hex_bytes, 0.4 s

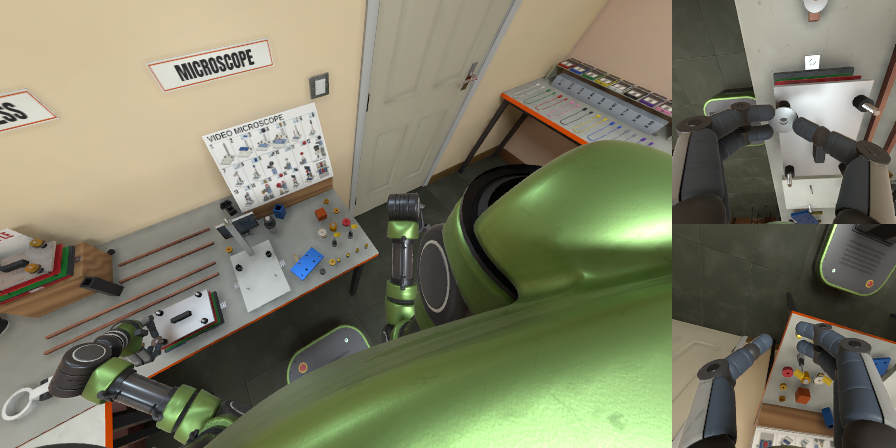R 218 692 392, 0 100 0, -63 0 -78, 26, tips 0 -22 145, 12 21 147, -12 21 146. L -552 780 53, 0 100 -1, -32 1 95, 17, tips 0 17 129, 12 -17 130, -12 -17 130. Base. Camera 879, 0 85 52, 100 0 0

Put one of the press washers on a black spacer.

800800800800800800CB98008008008008008008008008007F87FE87A800800800FB4800800800800800800800800800800800800
